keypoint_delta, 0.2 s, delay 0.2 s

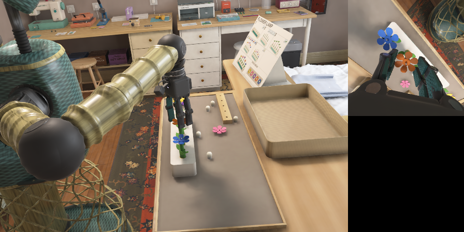R -26 510 896, 3 100 -4, -50 5 86, 51. Base. Camera 673, -4 49 87, 100 9 0

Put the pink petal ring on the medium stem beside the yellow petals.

R500500500506500491495501510 B500500500
